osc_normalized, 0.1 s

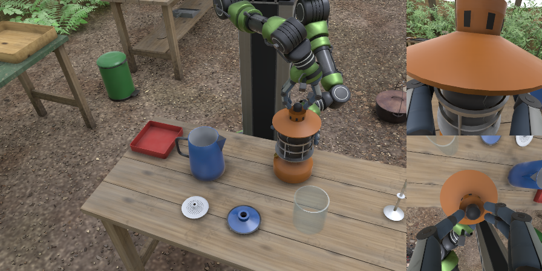R 504 241 310, 1 -13 -99, 12 -98 13, 34, tips 0 -26 145, 12 25 146, -12 25 147. L 498 240 185, 98 -20 -9, -20 -98 0, 126, tips 0 75 145, 12 -74 147, -12 -74 146. Base. Camera 1416 343 1002, -67 -33 -66, -35 93 -11

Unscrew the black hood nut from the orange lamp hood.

[0.003, -0.003, -0.007, -0.002, -0.011, -0.195, 0.46, 0.000, 0.000, 0.000, 0.000, 0.000, 0.000, 0.000, 0.000, 0.000, 0.000, 0.000, 0.000, 0.000, 0.000, 0.000, -1.00, 0.000, 0.000, 0.000, 0.000, 0.000, 0.000, 0.000, 0.000, 0.000, 0.000, 0.000, 0.000]
